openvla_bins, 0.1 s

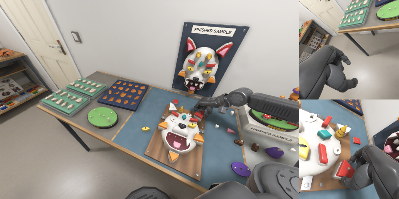R 300 83 631, 0 73 68, -65 -52 55, 20, tips 15 23 124, 15 72 125, 7 45 62, -10 43 56, -22 42 51. L -488 222 227, -1 74 68, 35 64 -69, 24, tips 15 -20 124, 15 -74 125, 6 -44 74, -10 -40 66, -21 -39 59. Base. Camera 549, 1 -74 -68

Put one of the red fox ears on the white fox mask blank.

128 129 129 128 128 128 12 128 128 128 128 128 128 128 128 128 128 128 128 128 128 128 128 128 128 128 128 128 65 128 128 128 128 128 128 128 128 128 128 128 128 128 128 128 128 128 128
